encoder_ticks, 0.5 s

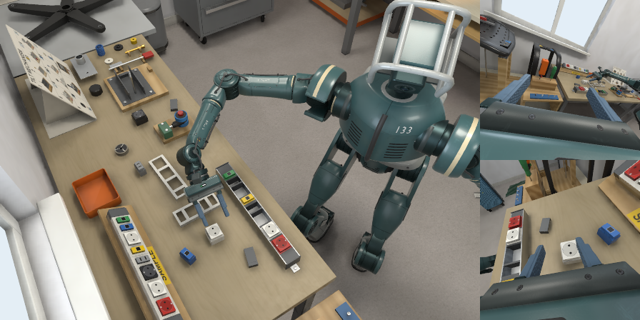R joints 82 71 -90 85 -42 51 -69, 543 -307 845, 39 72 -58, 88 -48 -1, 60. L joints -7 48 61 109 -58 83 -30, 352 438 1036, 71 -70 -7, -69 -71 15, 110. Torso joints 249. Base. Camera 993 108 1893, -51 -36 -78, -56 83 -2
2979,2851,1025,3020,1573,2625,1269,60,1965,2593,2745,3286,1386,2994,1710,110,249,0,0,2048

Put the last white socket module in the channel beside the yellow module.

2939,2801,1031,2952,1590,2611,1224,60,1965,2593,2745,3286,1386,2994,1710,110,249,0,0,2048
